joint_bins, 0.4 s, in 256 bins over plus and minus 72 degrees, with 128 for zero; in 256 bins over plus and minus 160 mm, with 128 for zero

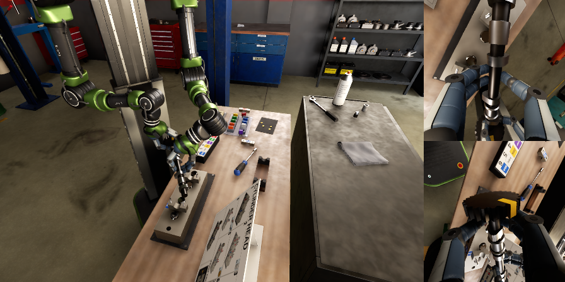R joints -41 -15 114 -6 -108 -36, 308 16 998, 12 48 -87, 22 84 50, 12, tips 0 -16 144, 12 13 146, -12 13 146. L joints -14 6 86 60 -92 91, 450 -16 999, -9 -33 -94, -24 -91 34, 13, tips 0 16 144, 12 -14 147, -12 -14 146. Torso joints 838. Base. Camera 1036 -187 1599, -69 37 -62, 49 87 -2

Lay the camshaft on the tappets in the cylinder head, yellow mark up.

128 128 128 128 128 128 1 128 128 128 128 128 128 128 128 128 128 128 128 128 128 128 0 128 128 128 128 128 128 128 128 128 128 122 168 111
